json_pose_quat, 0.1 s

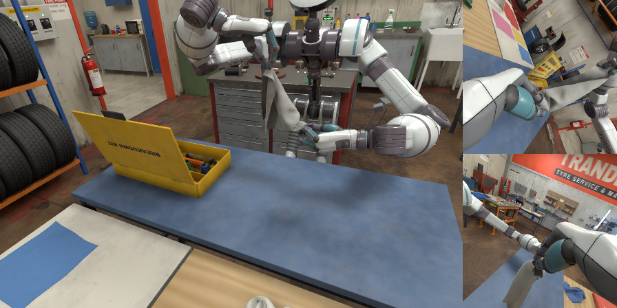R 747 0 479, -24 30 -92, -16 93 34, 0, tips 21 51 154, 31 66 155, 6 61 155. L 719 123 258, -57 -82 -3, -80 55 23, 0, tips 20 -48 155, 31 -63 155, 6 -62 154. Base. Camera 1564 294 668, -76 -41 -51, -44 89 -7
{"right": {"position": [0.747, 0.000, 0.479], "rotation": [0.105, 0.097, -0.976, -0.163], "gripper": 0.000, "thumb": [0.021, 0.051, 0.154], "index": [0.031, 0.066, 0.155], "middle": [0.006, 0.061, 0.155]}, "left": {"position": [0.719, 0.123, 0.258], "rotation": [0.652, 0.405, -0.590, 0.250], "gripper": 0.000, "thumb": [0.020, -0.048, 0.155], "index": [0.031, -0.063, 0.155], "middle": [0.006, -0.062, 0.154]}, "base": [0.000, 0.000, 0.000]}

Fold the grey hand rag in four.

{"right": {"position": [0.748, -0.019, 0.465], "rotation": [0.131, 0.032, -0.974, -0.183], "thumb": [0.023, 0.072, 0.146], "index": [0.029, 0.052, 0.150], "middle": [0.007, 0.054, 0.152]}, "left": {"position": [0.722, 0.134, 0.272], "rotation": [0.603, 0.443, -0.620, 0.236], "thumb": [0.023, -0.070, 0.147], "index": [0.029, -0.049, 0.149], "middle": [0.007, -0.058, 0.152]}}
